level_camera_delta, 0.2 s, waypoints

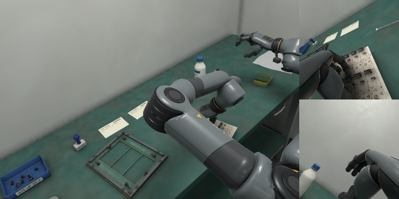R 375 502 1001, -52 65 55, -45 -76 47, 50, tips 17 13 123, 27 80 125, 6 80 124, -13 40 66. L 125 675 687, 0 100 1, 94 0 -33, 7, tips 16 -29 108, 25 -60 109, 6 -44 70, -13 -41 62. Camera 1607, -8 59 80, 99 14 0

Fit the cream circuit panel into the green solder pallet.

R500500500500500500501t500500499i500500500m500500500r500500499 L498497500501499500493t502489496i499509496m500500499r500500499
